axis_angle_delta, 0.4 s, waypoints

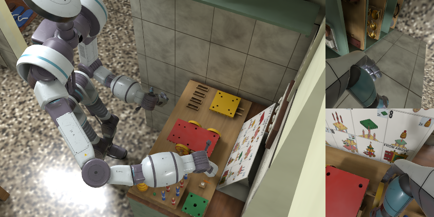R 738 -197 906, -48 42 -77, 81 -11 -57, 49, tips 21 11 153, 21 104 155, 9 56 79. L 332 275 711, -44 83 -34, -71 -9 70, 56, tips 22 -19 153, 30 -96 155, 6 -96 154. Base. Camera 834 -949 2585, -19 50 -84, 95 31 -3

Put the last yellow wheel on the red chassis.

right position: 0.2 0.9 0.0; gripper: 3.3; thumb: 0.1 1.8 -0.1; index: 0.2 -1.6 -0.1; middle: 0.0 -0.1 0.1
left position: 0.0 0.1 0.1; gripper: 5.7; thumb: 0.0 0.1 0.0; index: 0.0 0.0 0.0; middle: 0.0 0.0 0.0
